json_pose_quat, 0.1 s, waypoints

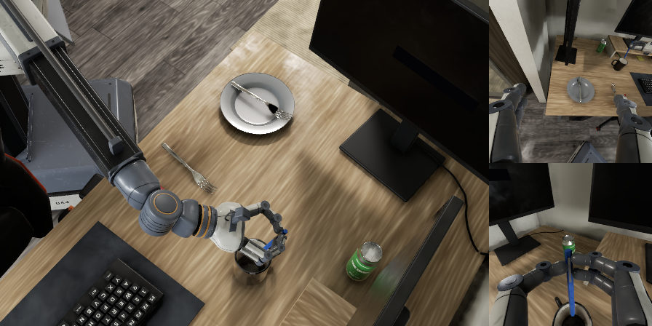R 617 -789 223, 92 -16 -35, -17 -99 0, 4, tips 0 -13 129, 12 9 130, -12 9 130. L 600 -80 403, 46 -62 -64, -73 -67 12, 126, tips 0 75 145, 12 -74 147, -12 -74 147. Camera 430 -1138 1182, 12 47 -87, 99 -15 6
{"right": {"position": [0.617, -0.789, 0.223], "rotation": [0.049, 0.819, -0.070, 0.568], "gripper": 0.004, "thumb": [0.000, -0.013, 0.129], "index": [0.012, 0.009, 0.130], "middle": [-0.012, 0.009, 0.130]}, "left": {"position": [0.600, -0.080, 0.403], "rotation": [0.220, 0.837, -0.343, 0.366], "gripper": 0.126, "thumb": [0.000, 0.075, 0.145], "index": [0.012, -0.074, 0.147], "middle": [-0.012, -0.074, 0.147]}}

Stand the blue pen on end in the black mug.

{"right": {"position": [0.614, -0.787, 0.187], "rotation": [0.049, 0.820, -0.068, 0.566], "gripper": 0.000, "thumb": [0.000, -0.008, 0.127], "index": [0.012, 0.006, 0.128], "middle": [-0.012, 0.006, 0.128]}}
